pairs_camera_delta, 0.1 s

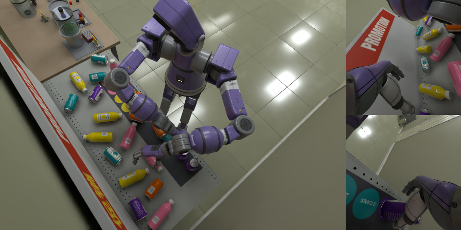R 52 172 1178, 11 88 47, 95 -23 20, 76, tips 15 1 125, 21 92 126, 4 92 126, -13 92 122. L -122 220 966, -32 76 56, 93 37 4, 77, tips 15 -1 125, 21 -93 126, 4 -93 126, -13 -93 121. Base. Camera 1214, 7 -42 -90

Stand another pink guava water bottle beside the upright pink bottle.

R: position x=-11 y=-29 z=-26 rotation rx=-4.4 ry=-4.0 rz=-5.1 grip=+1 index index_x=+0 index_y=+1 index_z=+0 middle middle_x=+0 middle_y=+1 middle_z=+0 ring ring_x=+0 ring_y=+1 ring_z=+0 | L: position x=+0 y=+0 z=+0 thumb thumb_x=+0 thumb_y=+1 thumb_z=+0 index index_x=+0 index_y=-1 index_z=+0 middle middle_x=+0 middle_y=-1 middle_z=+0
